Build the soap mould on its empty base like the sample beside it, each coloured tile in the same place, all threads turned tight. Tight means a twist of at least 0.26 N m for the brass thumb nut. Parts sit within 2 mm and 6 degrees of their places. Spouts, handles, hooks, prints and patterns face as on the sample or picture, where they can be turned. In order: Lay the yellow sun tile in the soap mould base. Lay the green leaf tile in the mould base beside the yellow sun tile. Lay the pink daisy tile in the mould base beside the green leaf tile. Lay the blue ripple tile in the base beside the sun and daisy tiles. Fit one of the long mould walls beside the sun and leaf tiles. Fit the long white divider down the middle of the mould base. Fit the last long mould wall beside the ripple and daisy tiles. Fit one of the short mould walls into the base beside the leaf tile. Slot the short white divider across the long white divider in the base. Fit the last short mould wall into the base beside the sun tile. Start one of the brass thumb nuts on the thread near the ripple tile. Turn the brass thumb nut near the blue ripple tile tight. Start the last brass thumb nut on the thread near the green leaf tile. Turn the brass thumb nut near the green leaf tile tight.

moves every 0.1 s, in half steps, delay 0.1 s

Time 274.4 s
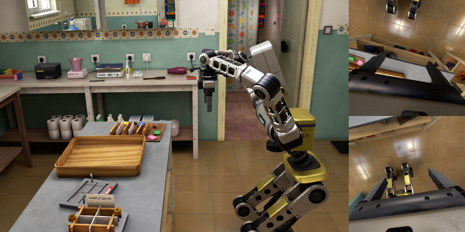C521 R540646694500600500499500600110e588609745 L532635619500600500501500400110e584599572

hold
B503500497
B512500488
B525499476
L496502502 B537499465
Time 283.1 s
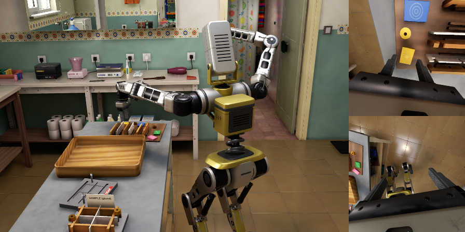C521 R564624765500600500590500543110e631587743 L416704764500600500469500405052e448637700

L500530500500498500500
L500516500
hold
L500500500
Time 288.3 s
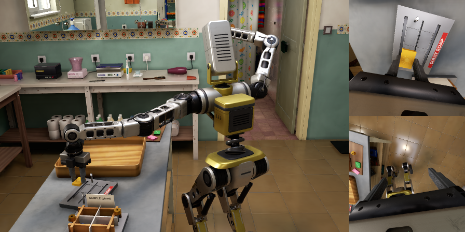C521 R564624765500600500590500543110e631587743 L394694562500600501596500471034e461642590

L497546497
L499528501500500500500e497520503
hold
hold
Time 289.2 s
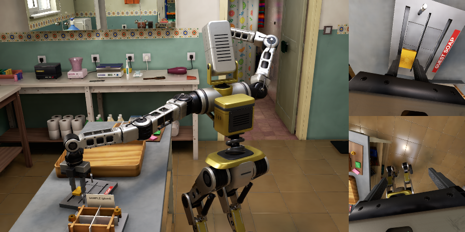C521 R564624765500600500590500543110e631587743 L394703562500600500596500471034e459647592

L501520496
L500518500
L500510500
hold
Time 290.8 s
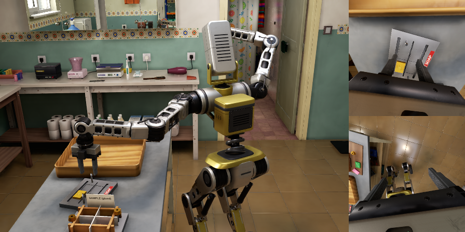C521 R564624765500600500590500543110e631587743 L403691581499600499597500474051e474645583

L544502599501496499500e532514489
L544502599e520512494
L544502599503496500500
L544502599e510484495
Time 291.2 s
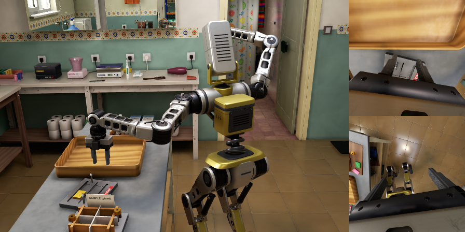C521 R564624765500600500590500543110e631587743 L413691602500600499597500477051e481647581

L544502599501496499500
L544502599
L542502601503496500500
L544500599e473504511
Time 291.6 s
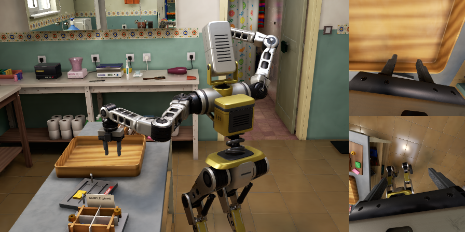C521 R564624765500600500590500543110e631588743 L422692623499600499598500479051e481645581

L545500598501496499500e459504517
Re500502500 L544502599e451500520
L544502599501496499500e443500528
L542498598e436496536
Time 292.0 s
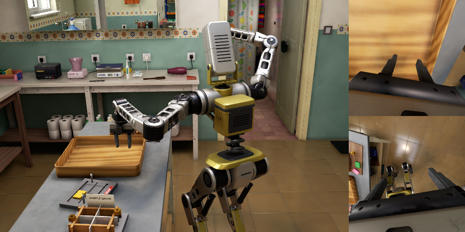C521 R564624765500600500590500543110e630588742 L432692644500600499598500482051e473645584

L544502596501496499500e430496541
L544500596e425494553
L544498596500496500500e418492569
L544500596e419494580
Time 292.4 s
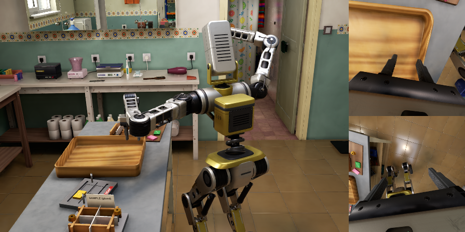C521 R564624765500600500590500543110e631587743 L441692665500600500599500484051e458644593

L544500596501496499500
L542500598503496500500
L544500596500496500500
L545500598500496500500
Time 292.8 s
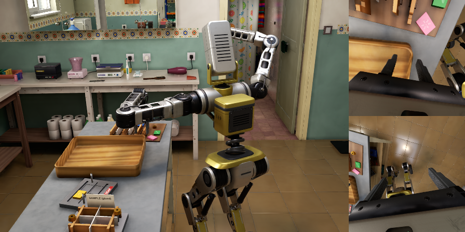C521 R564624765500600500590500543110e631587743 L451692686500600500599500486051e440642613

L545500598501496499500
L544500596503496500500
L544500596
L541512591500498500500e493498612
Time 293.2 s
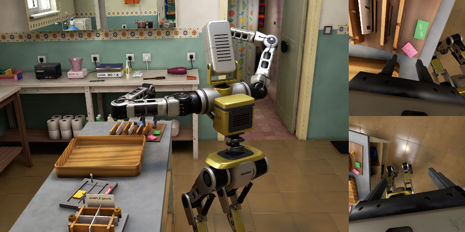C521 R564624765500600500590500543110e631587743 L461692708500600500599500490051e431641639

L536530581500496500500e500504599
L526542557e503508566
L512546528
L503534508
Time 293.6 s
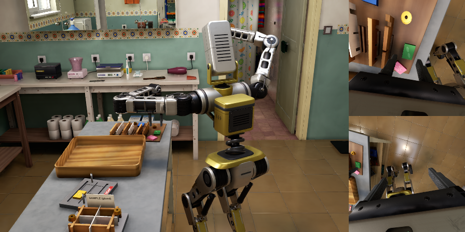C521 R564624765500600500590500543110e631587743 L467698723500600499600500491051e430642660

L501516501
hold
hold
hold
hold
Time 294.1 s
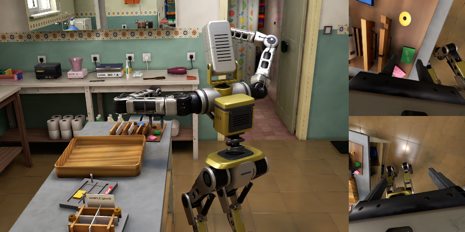C521 R564624765500600500590500543110e631587743 L468702723500600500600500491051e430644662

L500514500
L503530500
L503536500
L501530499
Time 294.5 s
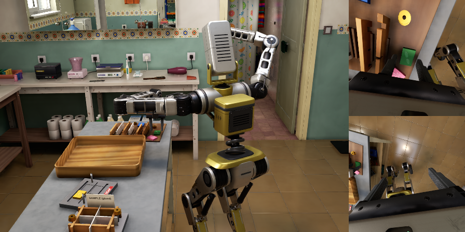C521 R564624765500600500590500543110e631587743 L468706723500600500600500491051e430645662

L500516500
L500506500
hold
L500500500500500500478
hold
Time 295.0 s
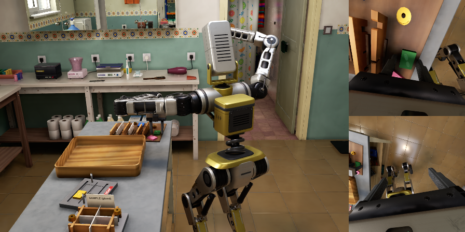C521 R564624765500600500590500543110e631587743 L468709723500600500600500491051e431646662

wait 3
L500500500500500500494
hold
hold
L500480500
L500456500
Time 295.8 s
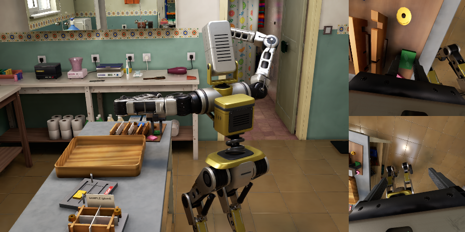C521 R564624765500600500590500543110e631587743 L468709723500600500600500491034e431646662

L500434500
L500424500
L500434500
L500454500
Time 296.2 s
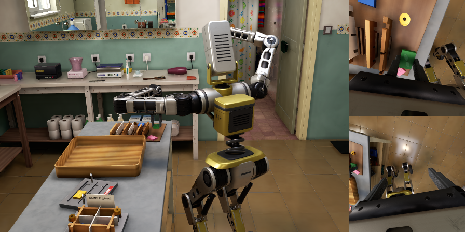C521 R564624765500600500590500543110e631587743 L468696723500600500600500491034e430642661

L500476500
hold
hold
hold
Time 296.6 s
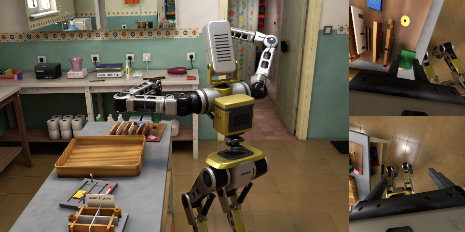C521 R564624765500600500590500543110e631587743 L468690723500600500600500491034e430640662

hold
B500500501
B500500510
B500500527
L499500499 B500500544
R497500500 B500500556
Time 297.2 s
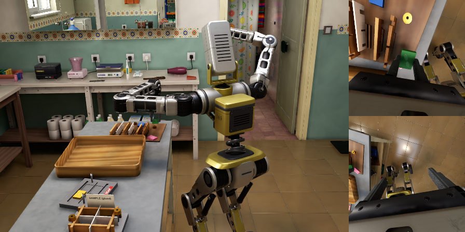C521 R561624765500600500589500546110e628587745 L466690720500600500600500495034e431640657

L500500497 B500500561
B500500559
B500500549
B500500534
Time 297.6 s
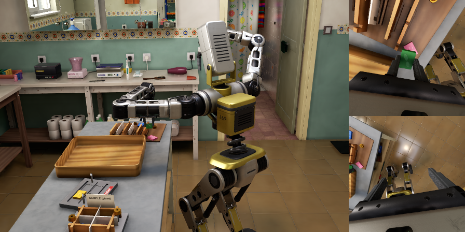C521 R541624763500600500578500562110e609587757 L457690700500600500599500514034e435640630

B500500515
R503500500 L500500503
hold
hold
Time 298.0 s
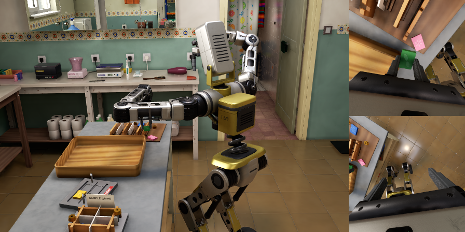C521 R537624762500600500575500566110e607587759 L455690696500600500598500519034e436640627

hold
L495488487500502500500
L486478471
L473482444500506500500
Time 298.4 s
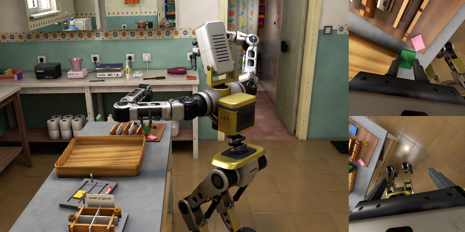C521 R537624762500600500576500566110e607587759 L455689695500600500598500518034e436640626

L461494422500510500500
L458500411500510500500
L457500406500510500500
L455500405500510500500
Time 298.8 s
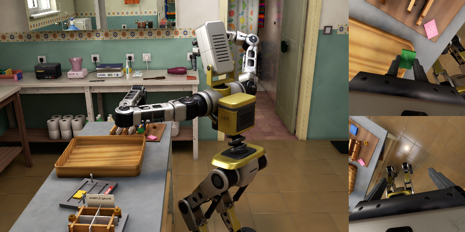C521 R537624762500600500576500566110e607587759 L448687680500600500599500512034e441641609

L455500405499510499500
L455500405497512500500
L455500405499512501500
L455500405499510501500
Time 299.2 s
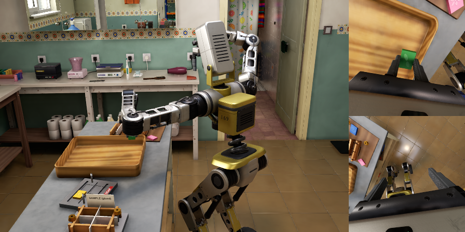C521 R537624762500600500576500566110e607587759 L438687659500600500600500504034e452641589

Re500500500 L455500405500510500500e558508448
L455500405500510500500e553510456
L455500405500512500500e549506463
L455500405499512501500e543504472
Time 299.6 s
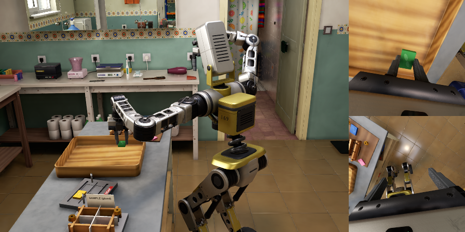C521 R537624762500600500576500566110e607587759 L428687638500600500600500497034e465643577

L455498405499510501500e535504478
L455500405499510501500e531502482
L455500405500512500500e524502487
L455500405500512500500
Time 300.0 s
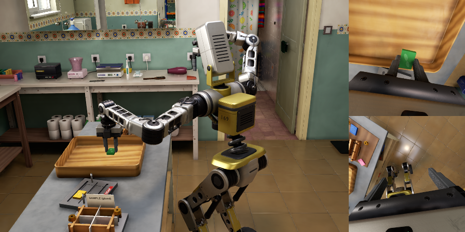C521 R537624762500600500576500566110e607587759 L417687615500600500599500488034e474643571

L455500405497512500500
L457500406497512500500
L455500408499510501500e493500504
L454500406499510501500e485500507
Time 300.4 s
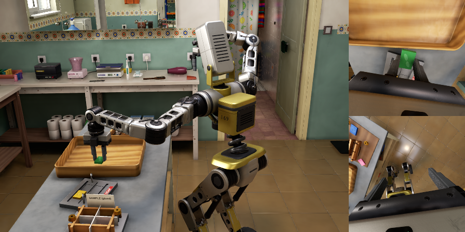C521 R537624762500600500576500566110e607587759 L409687597501600500598499480034e475642571

L457504409500512500500e478498512
L466526429e482500513
L476550455499506501500
L487560479
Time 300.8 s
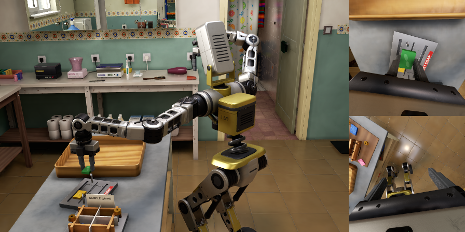C521 R537624762500600500576500566110e607587759 L400691577501600500596499473034e471643573

L496558493
L500544500
L500526503
L501512501
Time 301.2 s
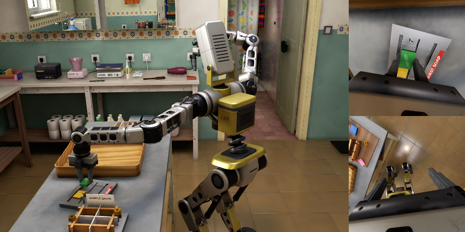C521 R537624762500600500576500566110e607587759 L399702575500600500596500472034e471643573

hold
L500500500
hold
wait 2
L500508503
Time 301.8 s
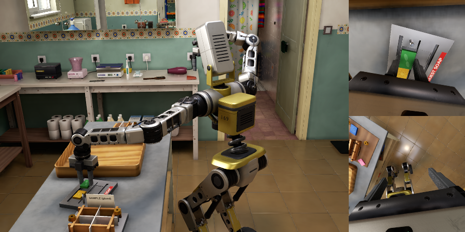C521 R537624762500600500576500566110e607587759 L399703575500600500596500472034e471643573

L499518504500502500500
L500520503
L500516500
hold
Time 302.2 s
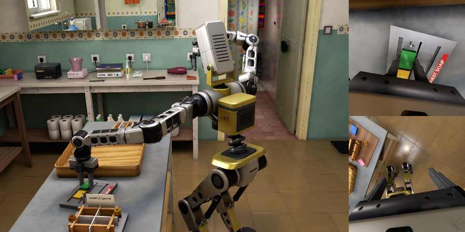C521 R537624762500600500576500566110e607587759 L399706576500600500596500471034e470644574

L500502500
hold
hold
L500500500500500500510
L500500500500500500503
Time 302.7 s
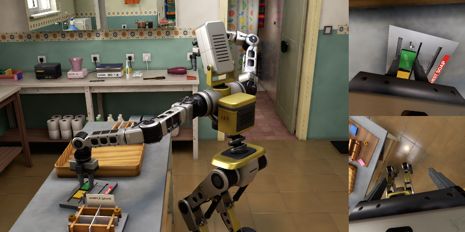C521 R537624762500600500576500566110e607587759 L399707576500600500596500471034e470644574

L500498500
L500480500
L501458501500500500523e506500497
L505436510e507498496
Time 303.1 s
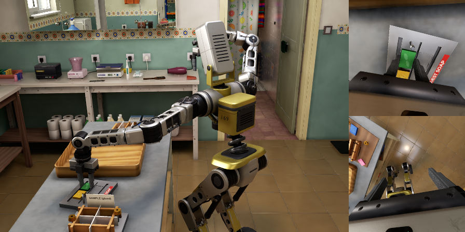C521 R537624762500600500576500566110e607587759 L399704576500600500596500471037e471643573

L511426524500502500500e504498496
L525448552500506500500
L537480580500508500500
L545498592500508500500
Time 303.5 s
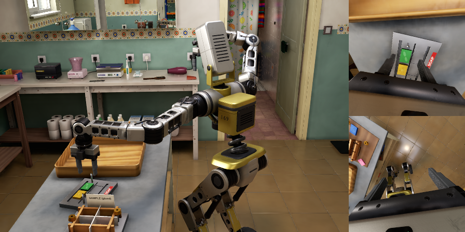C521 R537624762500600500576500566110e607587759 L402692582500600500595500469060e473643572

L546502596501510499500e510504495
L546502596501510499500e506504497
L545502595501508499500e494502503
L546500594501508499500e489500506
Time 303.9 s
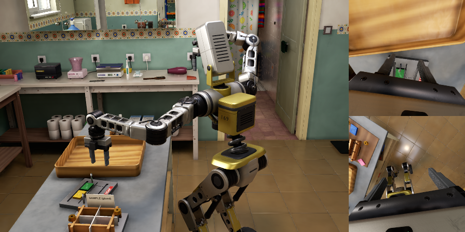C521 R537624762500600500576500566110e607587759 L411692602499600500593500463060e476643570

L548500595501510499500e482500510
L546500596500510500500e476502513
L545502595500508500500
L545500595501508499500
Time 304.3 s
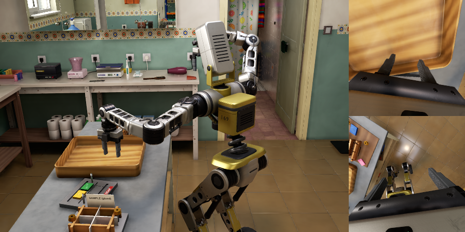C521 R537624762500600500576500566110e607588759 L421692623499600499590500457060e473643572

L546500594501510499500
L546500594501510499500
L545500595501508499500
L545500595500508500500
